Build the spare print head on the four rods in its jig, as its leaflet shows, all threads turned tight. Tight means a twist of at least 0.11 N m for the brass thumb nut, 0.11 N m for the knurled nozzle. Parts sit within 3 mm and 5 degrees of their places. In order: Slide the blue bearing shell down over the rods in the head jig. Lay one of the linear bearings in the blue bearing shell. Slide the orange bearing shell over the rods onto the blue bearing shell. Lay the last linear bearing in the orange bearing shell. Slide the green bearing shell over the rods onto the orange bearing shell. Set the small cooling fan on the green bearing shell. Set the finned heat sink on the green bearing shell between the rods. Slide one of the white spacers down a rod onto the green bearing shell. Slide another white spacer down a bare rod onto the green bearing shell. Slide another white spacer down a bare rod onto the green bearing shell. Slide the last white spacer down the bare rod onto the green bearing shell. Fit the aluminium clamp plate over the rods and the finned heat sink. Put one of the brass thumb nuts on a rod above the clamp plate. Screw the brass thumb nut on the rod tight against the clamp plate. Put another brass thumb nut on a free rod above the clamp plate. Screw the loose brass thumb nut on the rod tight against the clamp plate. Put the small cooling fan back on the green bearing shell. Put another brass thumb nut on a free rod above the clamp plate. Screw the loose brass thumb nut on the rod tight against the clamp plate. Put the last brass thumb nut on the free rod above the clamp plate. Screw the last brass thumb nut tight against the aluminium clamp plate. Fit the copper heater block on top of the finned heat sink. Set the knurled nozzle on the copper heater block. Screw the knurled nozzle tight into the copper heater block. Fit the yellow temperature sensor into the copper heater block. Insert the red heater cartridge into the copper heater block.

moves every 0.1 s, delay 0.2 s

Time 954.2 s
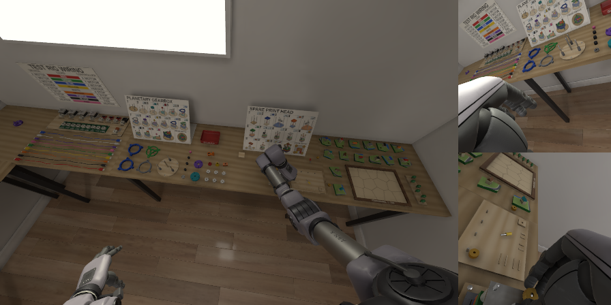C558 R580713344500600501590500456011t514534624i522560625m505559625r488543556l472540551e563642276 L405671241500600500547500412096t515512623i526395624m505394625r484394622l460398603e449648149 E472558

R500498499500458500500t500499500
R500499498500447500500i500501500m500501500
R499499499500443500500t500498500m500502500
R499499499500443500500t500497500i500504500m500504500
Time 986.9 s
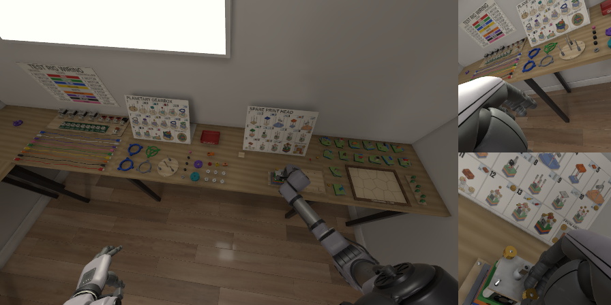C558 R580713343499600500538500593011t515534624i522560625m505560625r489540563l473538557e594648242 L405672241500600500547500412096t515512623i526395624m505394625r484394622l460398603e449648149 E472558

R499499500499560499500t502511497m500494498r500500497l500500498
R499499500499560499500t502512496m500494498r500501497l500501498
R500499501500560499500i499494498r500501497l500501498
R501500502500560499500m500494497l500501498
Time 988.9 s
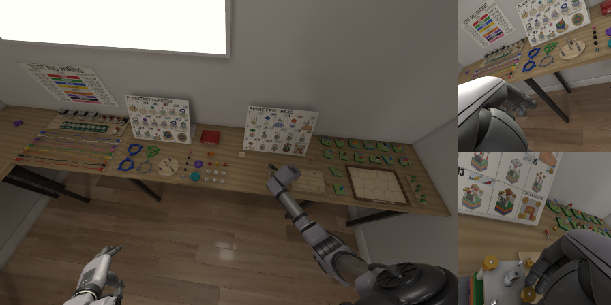C558 R579713343500600499568500573018t515530624i522564625m505563625r488542556l472539552e581651248 L405671241500600500547500412096t515512623i526395624m505394625r484394622l460398603e449648149 E472558

R500500500501478501500i500499500
Rm500501500r500500501l500500501
Rr500499503l500499502
hold
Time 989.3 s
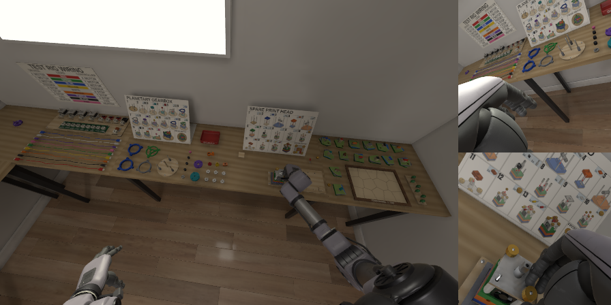C558 R579713343500600500524500597018t515530623i522564625m505563625r488542556l472539552e595648242 L405672241500600500547500412096t515512623i526395624m505394625r484394622l460398603e449648149 E472558

Rt500501501i500498500m500497500r500499509l500499507
Rt500502501i500496500m500496500
Rt500503500i500501500m500496500
Rt500504500m500495500l500500501
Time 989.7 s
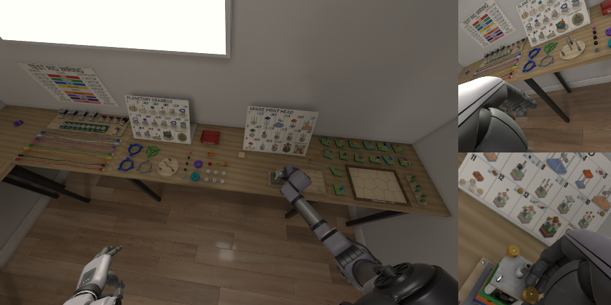C558 R579713343500600500524500597017t515530624i522563625m505563625r489540563l473538557e596648242 L405671241500600500547500412096t515512623i526395624m505394625r484394622l460398603e449648149 E472558

Rt500504500m500501500
Rm500501500
Rt501502499i500499500m500497499
Rt501505498i500496499m500493498r500500498l500500498
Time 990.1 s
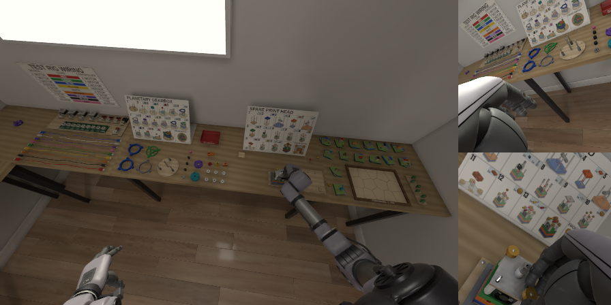C558 R580713343500600500524500597014t515534624i522564625m505562626r489540566l473538559e596648242 L405671241500600500547500412096t515512623i526395624m505394625r484394622l460398603e449648149 E472558

Rr500500497
Rt500503499i500498499m500495498r500500497l500500497
R500500500500513500500t500505499i500498500m500495498r500500497
R500500501500537500500t500507498r500500497l500500498
R499500501500554500500t501508498i500497500m500494498r500500497l500500498
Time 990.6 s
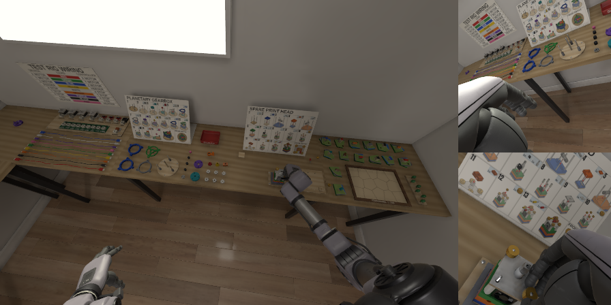C558 R580713343500600500526500597012t515534624i522562624m505560625r489540563l473538557e596648242 L405672241500600500547500412096t515512623i526395624m505394625r484394622l460398603e449648149 E472558

R499499501500560500500t501509497i500496499r500500497l500500498
R499499501500562499500t502510497i500495498m500495498r500501497l500501498
R500499501500561499500t502511497l500501498
R500499501500561499500r500501498l500501498
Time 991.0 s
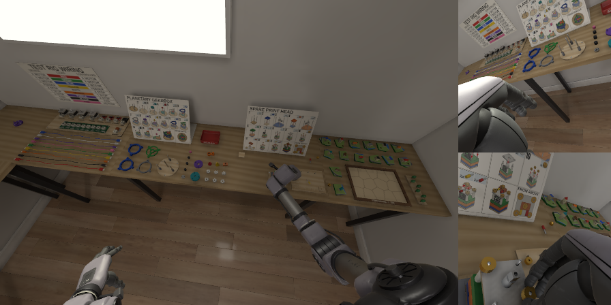C558 R580713343498600500586501551009t514535624i522562625m505558625r489540559l473538554e580651249 L405671241500600500547500412096t515512623i526395624m505394625r484394622l460398603e449648149 E472558

R502500502499560499500t503511497r500501498l500501498
R501500502499548499500
R501500501499523499500
hold
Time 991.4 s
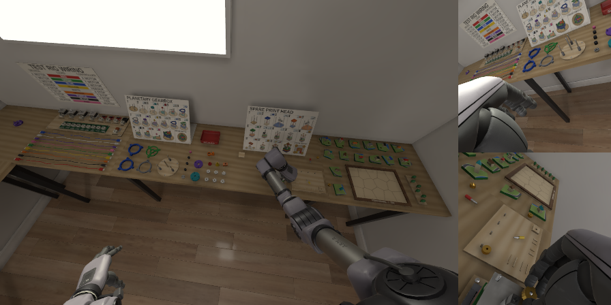C558 R580714344499600501597501475009t513535624i522561624m505558625r488542557l472539552e565646270 L405671241500600500547500412096t515512623i526395624m505394625r484394622l460398603e449648149 E472558

hold
R501500500
R501500500500497500500t502506498i500498499m500497499
R501500500500492500500t500501500i500499500m500499500
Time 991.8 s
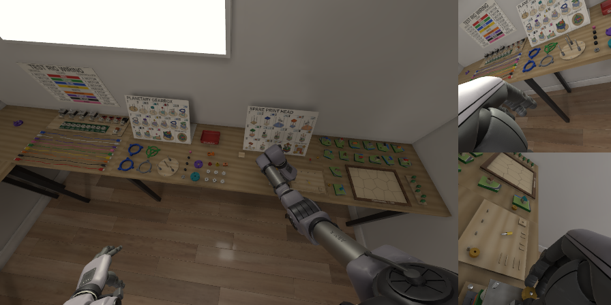C558 R580714344500600501590500456009t513535624i522561625m505558625r488542556l472540551e563642277 L405671241500600500547500412096t515512623i526395624m505394625r484394622l460398603e449648149 E472558

R500499500500479500500t500499500i500501500m500501500
R500499500500462500500
R499499498500450500500t500499500i500501500m500501500
R499499498500445500500t500499500i500501500m500502500
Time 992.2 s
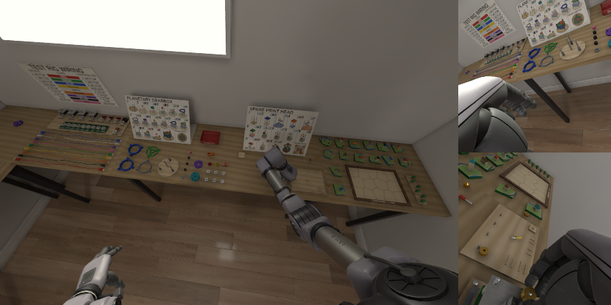C558 R580713344500600500598500478012t513534624i522563625m505559625r488542556l472540551e565645272 L405671241500600500547500412096t515512623i526395624m505394625r484394622l460398603e449648149 E472558

R499499500501444500500t500497500i500503500m500504500
R499500500501445501500i500503500m500503500
R500501499500446501500t501497500i500502500m500503500r500499502l500499502
R501502499500445501500m500502500r500499504l500499503
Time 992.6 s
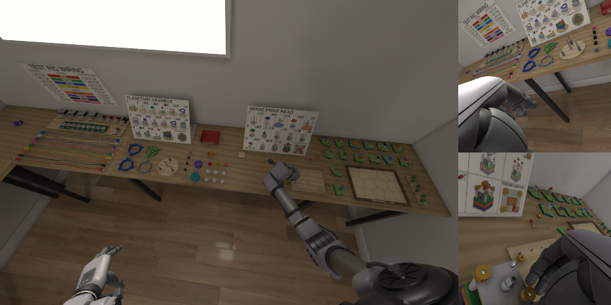C558 R579713344500600500583500555017t513532624i522565625m505562625r488542556l472540551e576651253 L405671241500600500547500412096t515512623i526395624m505394625r484394622l460398603e449648149 E472558

R501502499501457501500i500499500r500499505l500499504
R500500500501479501500t501499500r500499505l500499504
R499500501i500498500r500499505l500499504
Ri500499500
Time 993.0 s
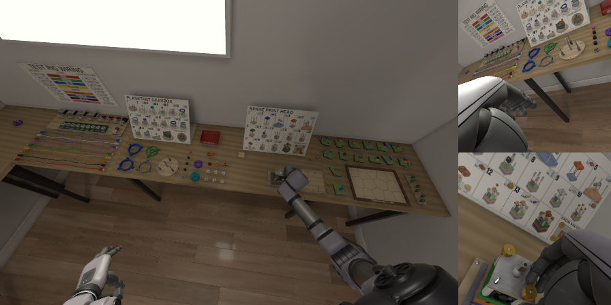C558 R580713343500600500531500595021t514530624i522566625m505565625r489541560l473538555e593649242 L405672241500600500547500412096t515512623i526395624m505394625r484394622l460398603e449648149 E472558

Rt501499500r500500503l500500502
hold
Rl500500501
Rt500503500i500498500m500497500
Rt500504500i500497500m500495500
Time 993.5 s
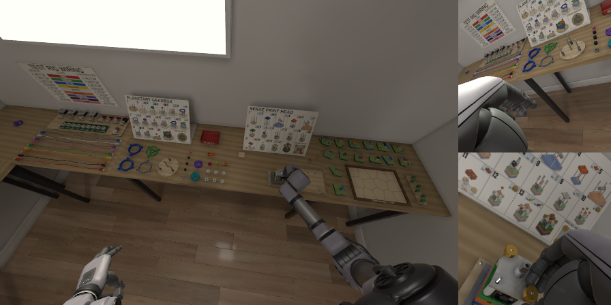C558 R580713343499600500529500596021t515528624i522565625m505565625r489540566l473538559e594648242 L405671241500600500547500412096t515512623i526395624m505394625r484394622l460398603e449648149 E472558

Rt500504500m500495500
Rt500504501i500497501m500501500
Rt500503500i500497500
Rt500504500i500495500m500501500
Rt501507498i500496499m500496499
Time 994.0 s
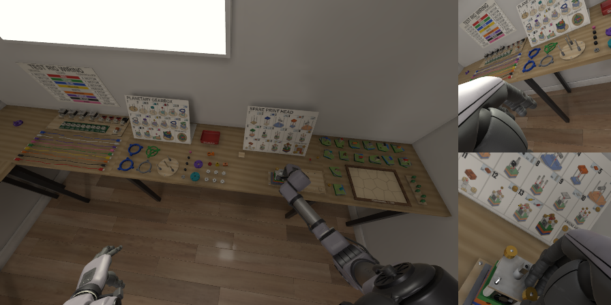C558 R580713343499600500529500596014t515533624i522562625m505561626r489540566l473538559e594648242 L405671241500600500547500412096t515512623i526395624m505394625r484394622l460398603e449648149 E472558

Rt502519493i499490496m500490496r500500498l500500498
Rt504530486i499484493m500485493r500500497
Rr500500497l500500497
Rt503525489i499485495m500489495r500500497
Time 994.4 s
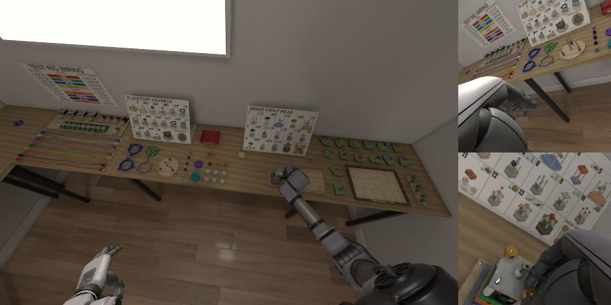C558 R580714343499600500530500596009t515536624i522561625m505560625r489540565l473538558e594648242 L405671241500600500547500412096t515512623i526395624m505394625r484394622l460398603e449648149 E472558

Rr500500497l500500498
Ri499484494r500500497l500500498
hold
Rr500501497l500501498
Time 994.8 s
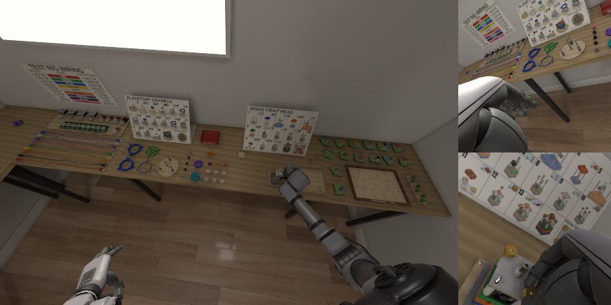C558 R580714343499600500530500596008t515537624i522561626m505559624r489540561l473538555e594648242 L405671241500600500547500412096t515512623i526395624m505394625r484394622l460398603e449648149 E472558

hold
Rr500501498l500501498
R499500500500504500500
R499500500500512500500r500501499l500501498
R499501500500518500500
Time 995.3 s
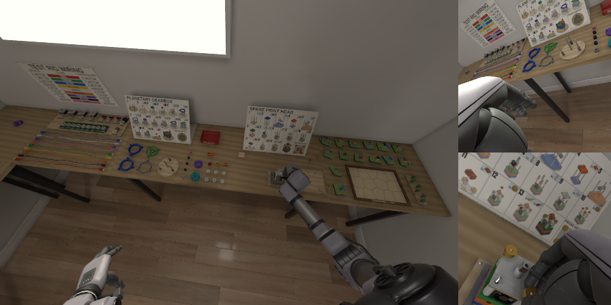C558 R580714343499600500530500596008t515537624i522561625m505559624r488541557l473539553e594648242 L405671241500600500547500412096t515512623i526395624m505394625r484394622l460398603e449648149 E472558

R500501501500521500500
R500500500500521500500t506528487i499483493m500488494r500501499l500501500
R500500500500520499500t507532484i499482492m500486493
R500500500500520499500t509535481i498480491m500485492
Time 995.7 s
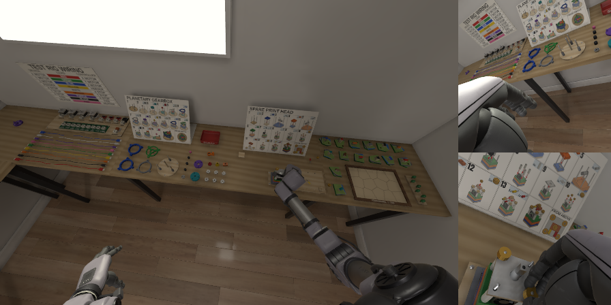C558 R579714343499600500547500588008t513537624i522560625m505559624r488542556l472540551e589650244 L405671241500600500547500412096t515512623i526395624m505394625r484394622l460398603e449648149 E472558

R500500501499520500500
R501500501499517500500
R501500500500512500500
R501500500500509500500
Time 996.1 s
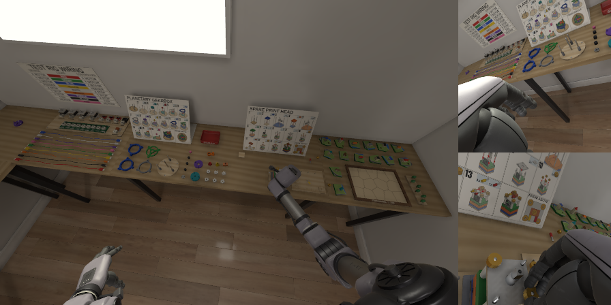C558 R579714344499600500574500567007t512537623i522559625m505559624r488543555l472540551e581651248 L405671241500600500547500412096t515512623i526395624m505394625r484394622l460398603e449648149 E472558

R500500500500507499500
R500500500500507499500t511534482
R500500500500507500500
R500500500500507500500
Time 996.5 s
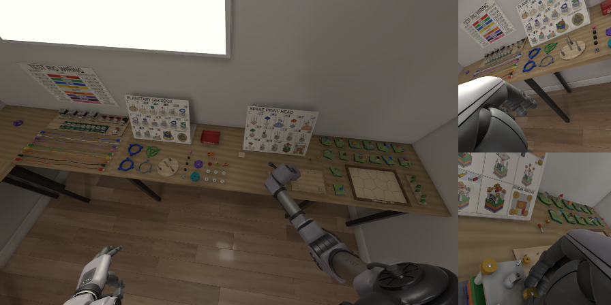C558 R579714344500600501583500555007t512537623i522559625m505559624r488543555l472540551e578651250 L405671241500600500547500412096t515512623i526395624m505394625r484394622l460398603e449648149 E472558

R500500500500507500500
R500500501499507500500
R501500501499507500500
R500500500500498500500
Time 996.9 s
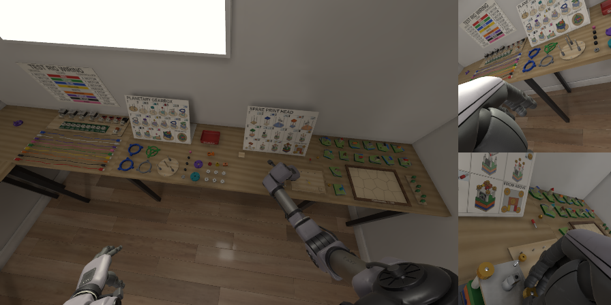C558 R579714344500600501588500547007t513537624i522560625m505559624r488543555l472540551e576651252 L405671241500600500547500412096t515512623i526395624m505394625r484394622l460398603e449648149 E472558

R500500499501495500500
hold
hold
hold
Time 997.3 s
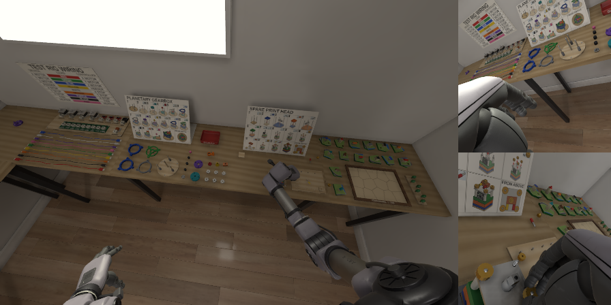C558 R579714343500600501589500546007t514537624i522560625m505558624r488543555l472540551e576651253 L405672241500600500547500412096t515512623i526395624m505394625r484394622l460398603e449648149 E472558

Rt505521492i499488496m500492497
Rt500502500i500499500m500499500
Rt500499500i500501500m500501500
hold
Rt501500499i500501499m500501499
